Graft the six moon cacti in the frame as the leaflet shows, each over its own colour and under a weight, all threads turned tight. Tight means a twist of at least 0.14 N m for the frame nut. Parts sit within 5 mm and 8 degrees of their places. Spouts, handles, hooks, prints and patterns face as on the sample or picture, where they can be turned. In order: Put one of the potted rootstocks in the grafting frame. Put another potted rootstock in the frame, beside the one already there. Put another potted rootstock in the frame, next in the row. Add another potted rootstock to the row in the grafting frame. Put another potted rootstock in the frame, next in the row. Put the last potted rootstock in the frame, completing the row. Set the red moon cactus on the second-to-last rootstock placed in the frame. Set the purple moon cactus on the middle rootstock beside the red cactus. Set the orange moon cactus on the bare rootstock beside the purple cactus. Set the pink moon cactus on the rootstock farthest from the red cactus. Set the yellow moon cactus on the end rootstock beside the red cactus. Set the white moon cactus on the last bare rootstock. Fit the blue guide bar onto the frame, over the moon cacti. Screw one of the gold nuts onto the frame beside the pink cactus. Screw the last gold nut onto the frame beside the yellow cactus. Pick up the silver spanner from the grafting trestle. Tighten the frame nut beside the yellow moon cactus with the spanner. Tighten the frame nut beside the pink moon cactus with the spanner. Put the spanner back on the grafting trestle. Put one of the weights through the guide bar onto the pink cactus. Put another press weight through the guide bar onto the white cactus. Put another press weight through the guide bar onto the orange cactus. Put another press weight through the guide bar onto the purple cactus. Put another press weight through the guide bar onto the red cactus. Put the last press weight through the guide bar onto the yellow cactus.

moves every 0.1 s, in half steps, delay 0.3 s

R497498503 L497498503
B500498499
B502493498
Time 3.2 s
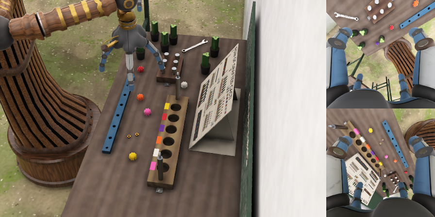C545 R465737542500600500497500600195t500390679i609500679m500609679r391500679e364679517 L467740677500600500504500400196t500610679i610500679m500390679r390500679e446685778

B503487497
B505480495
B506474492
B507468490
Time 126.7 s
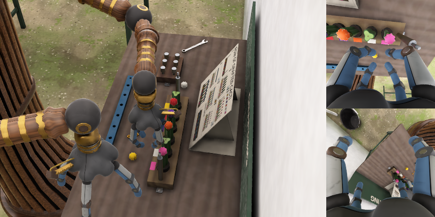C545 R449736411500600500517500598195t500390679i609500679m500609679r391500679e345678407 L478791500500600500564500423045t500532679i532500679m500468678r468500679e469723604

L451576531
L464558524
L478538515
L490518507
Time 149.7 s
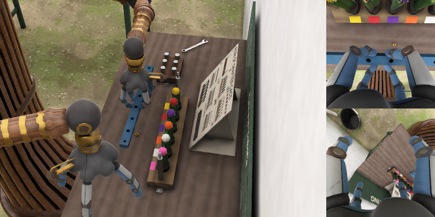C545 R449737411500600500517500598195t500390679i609500679m500609679r391500679e345679407 L471794555499600501558501418044t500532678i531502677m497469677r468497678e469731659

L569440447m511513495
L569444447
L569452450
L554470460t499490496m512513494
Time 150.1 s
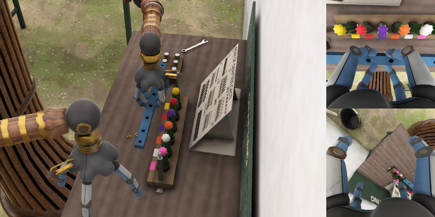C545 R449737411500600500517500598195t500390679i609500679m500609679r391500679e345679407 L485782545499600501558501418044t500532678i531502677m497469677r468497678e474724649

L536490474
L518498490
L504498498
hold
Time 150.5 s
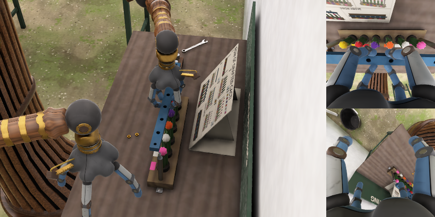C545 R449737411500600500517500598195t500390679i609500679m500609679r391500679e345679407 L498774534499600501558502418044t500532678i531502677m497469678r468497678e477715636

hold
L499508501499498499500
L499516499500496500500
L497516500500496500500
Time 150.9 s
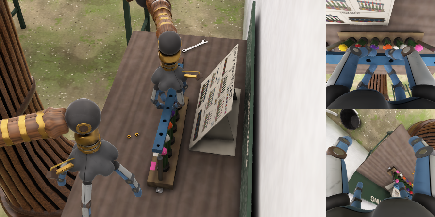C545 R449736411500600500517500598195t500390679i609500679m500609679r391500679e345679407 L500774533500600501558501418044t500532678i531502677m497469678r468497678e477714634

L499512501
L499510504
L497508503
hold
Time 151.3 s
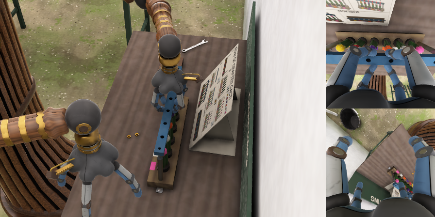C545 R449737411500600500517500598195t500390679i609500679m500609679r391500679e345679407 L500777532500600500560501420044t500532678i531502677m497469678r468497678e477715634

Lt499490495
hold
hold
L499500504
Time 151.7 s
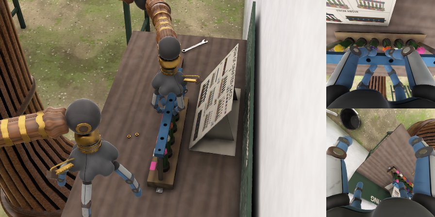C545 R449737411500600500517500598195t500390679i609500679m500609679r391500679e345679407 L500779532500600500560500420044t500532678i531502677m497469678r468497678e477717634

L500504503503500500500
L499506501t499490496
L499504501500502500500t499490496
L497502503t499490496
L497502503t499490495
L497504503t499490495
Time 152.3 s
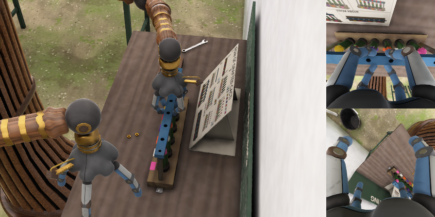C545 R449737411500600500517500598195t500390679i609500679m500609679r391500679e345679407 L500780532500600502560502420044t500532678i531502677m497469678r468497678e476717633

L499504501t499490495
L499506501t499490495
L497508503t499490496
L497508503t499490495
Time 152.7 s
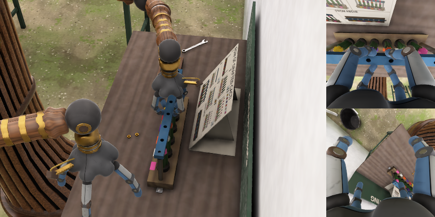C545 R449737411500600500517500598195t500390679i609500679m500609679r391500679e345679407 L500782532500600501559501419044t500532678i531502677m497469678r468497678e476717633

L497508503t498490496
L497508503t498490496
L499506504t498490496m512513493
L499502504t498490495
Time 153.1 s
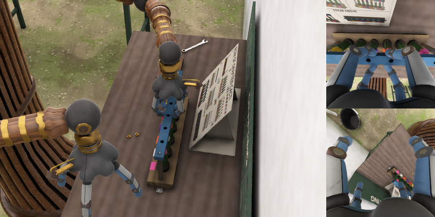C545 R449737411500600500517500598195t500390679i609500679m500609679r391500679e345679407 L500784532500600501559501419044t500532678i531502677m497469678r468497678e476719633

Lt498490495
L499498501t498490495m512513494
Lt498490496
Lt498490496
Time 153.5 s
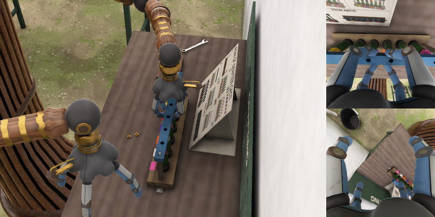C545 R449737411500600500517500598195t500390679i609500679m500609679r391500679e345679407 L500786532500600501559501419044t500532678i531502677m497469677r468497678e476719633

Lt499495498i494496497m504507497r508504497
Lt500500499i499500500m500501500r501500500
Lt500501500i501500500m500499500r499500500
Lt500502500i502499500m501498500r498501500
L497500503t500502500i503499500m502498500r498501500
Lt500502500i503499500m501497500r497501500
Lt500505500i506498500m502494500r495502500
Lt500506501i506498501m503494501r495503501
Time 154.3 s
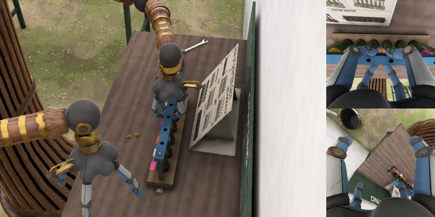C545 R449737411500600500517500598195t500390679i609500679m500609679r391500679e345679407 L500786532500600501559501419048t500534678i533503677m496467678r466496678e476719633

Lt500504501i505498501
hold
Lr499501500
hold
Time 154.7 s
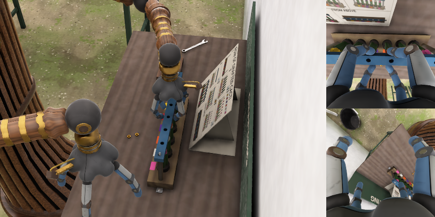C545 R449737411500600500517500598195t500390679i609500679m500609679r391500679e345679407 L500786532500600501559501419060t500540679i539501678m499460678r460499679e476719633

hold
L497476503e500500494
L497458503497500500500e503492497
L500468503
L500488503
L497498503
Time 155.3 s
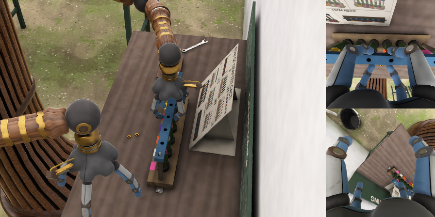C545 R449737411500600500517500598195t500390679i609500679m500609679r391500679e345679407 L500784532500600501559501419061t500541679i540500678m500460679r460500679e476719633

hold
Lt500501500i501500501m500499500r499500500
Lt500510503i516500505m500489503r485500504
Lt500532506i549500505m500467506r452500505
Lt500550503i582500492m500447503r421500494
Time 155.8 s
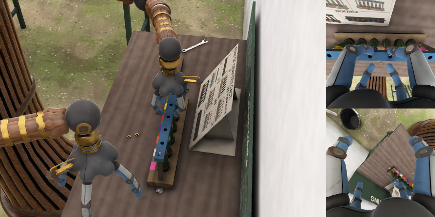C545 R449737411500600500517500598195t500390679i609500679m500609679r391500679e345679407 L500780532500600500559500419061t500541679i540500678m500460679r459500679e476718634

Lt500552498i583499478m500444497r416500477
Lt500537494i556499476m500461494r442500474
Li526500483m500480495r471500482
Lt500508498i510500492r487500490
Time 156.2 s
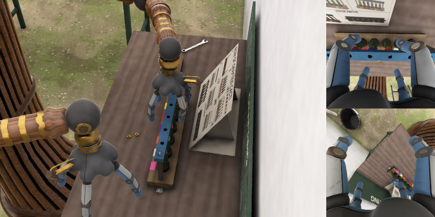C545 R449737411500600500517500598195t500390679i609500679m500609679r391500679e345679407 L500780532500600500559500419143t500582685i603500682m500420685r399500682e476718634

Lt500503499i505500496r495500496
hold
Lt500493500i503500497m500503500
L494496503t500487500m500508500
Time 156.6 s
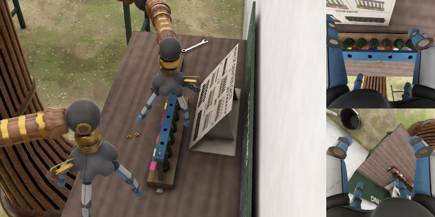C545 R449737411500600500517500598195t500390679i609500679m500609679r391500679e345679407 L500780532500600500559500419196t500610679i642500661m500391679r355500658e476718634

L489494503t500488500m500512500
L483490503t500491500m500511500
L478488506t500495500m500511500
L468490508500502500500t500496500m500511500
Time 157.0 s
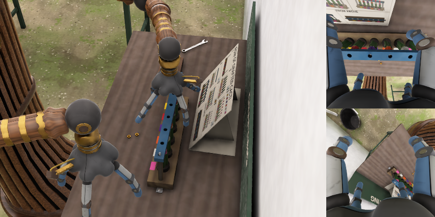C545 R449737411500600500517500598195t500390679i609500679m500609679r391500679e345679407 L499780532500600500559500419184t500600679i643500660m500397679r354500658e476718634

L459494508t500495500m500511500
L454500508500502500500t500494500m500511500
L452502510500504500500t500493500m500511500
L449504510t500492500m500511500
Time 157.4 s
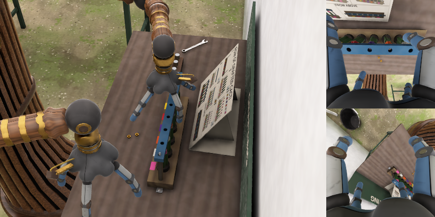C545 R449737411500600500517500598195t500390679i609500679m500609679r391500679e345679407 L494778533500600500558500419162t500592679i642500661m500411679r354500658e476718636

L449504510t500492500m500511500
L452502510500502503500t500492500m500512500
L452502510501504501500t500492500m500512500
L452506510t500492500m500512500
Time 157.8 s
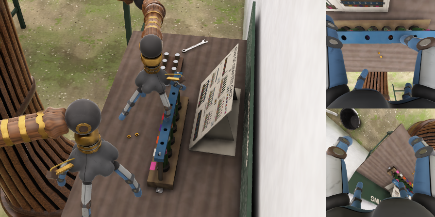C545 R449737411500600500517500598195t500390679i609500679m500609679r391500679e345679407 L483779535500600500557500418139t500583679i642500661m500424679r354500658e476720638

L451508508500502500500t500492500m500512500e500500503
L454510508499502501500t500491500m500512500e504486504
L459516508499502501500t500489500m500513500e503490503
L468524508t500488499m500513496e497508500
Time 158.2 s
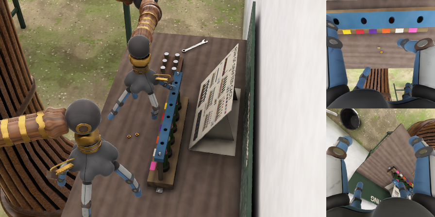C545 R449737411500600500517500598195t500390679i609500679m500609679r391500679e345679407 L473780536500600500555500417115t500573679i642500661m500439679r354500658e475722640

L473532508501502501500t500488499m500513491e494520497
L480540506t500488500m500511489
L485544505t500489500m500511488
L486544503t500489496m500511492
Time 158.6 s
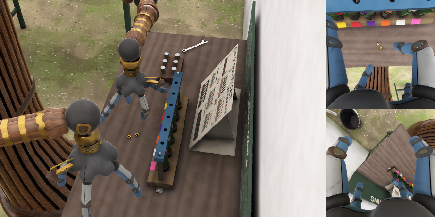C545 R449737411500600500517500598195t500390679i609500679m500609679r391500679e345679407 L464786538500600500554500416081t500557679i642500661m500457675r354500658e475722641

L487546505t500488490m500511496
L489546503499502499500t500489488m500510498
L487546505t500488488m500506499
L489544503t500489493m500506499
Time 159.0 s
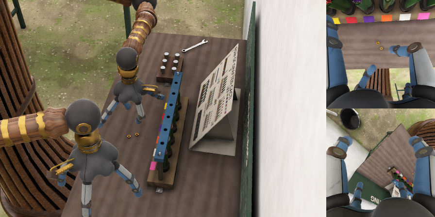C545 R449737411500600500517500598195t500390679i609500679m500609679r391500679e345679407 L462795538499600501554501416056t500544676i642500661m500469664r354500658e474726641

L489546506
L489546503t500495499
L487546505t500496500m500501500
L489544503t500496500e487528499
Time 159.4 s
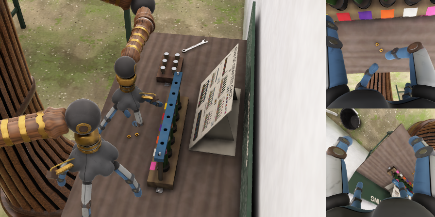C545 R449737411500600500517500598195t500390679i609500679m500609679r391500679e345679407 L460805538500600501553501415032t500529663i642500661m500478663r354500658e472731642

L489544503t500495500e486530498
L490542504t500498499i503500497m500503499r501500501
L490540504500502500500t500499500m500500501r500500499
L492534503t500499499m500502499r501500500
